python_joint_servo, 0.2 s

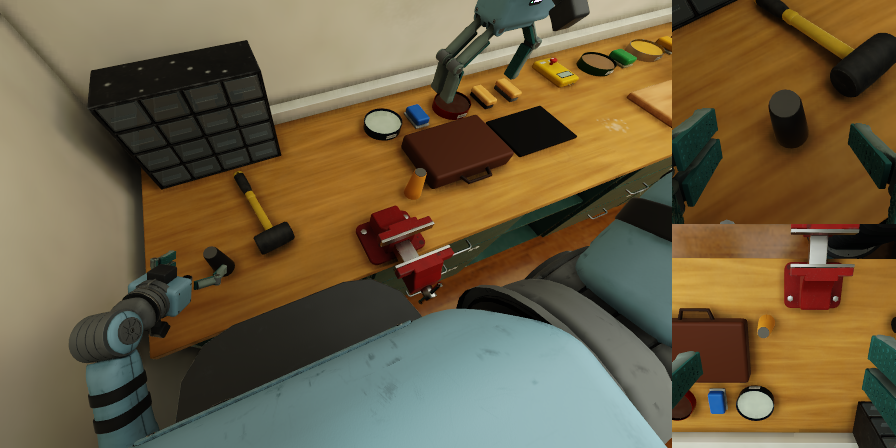R joints -19 147 91 146 -70 1, 377 -385 430, 0 0 -100, 0 100 0, 120. L joints -9 11 127 25 -74 -23, 397 178 135, 65 -29 -70, -50 -86 -10, 102. Torso joints 477. Camera 81 -24 692, 47 -19 -87, -37 -93 0
right.servo_j([-0.326, 2.559, 1.592, 2.555, -1.226, 0.013])
right.gripper.move(0.120)
left.servo_j([-0.149, 0.194, 2.223, 0.430, -1.295, -0.410])
left.gripper.move(0.102)
torso.move(0.477)

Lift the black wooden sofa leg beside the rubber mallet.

right.servo_j([-0.328, 2.560, 1.590, 2.556, -1.227, 0.011])
left.servo_j([-0.107, 0.122, 2.111, 0.397, -1.248, -0.484])
left.gripper.move(0.079)
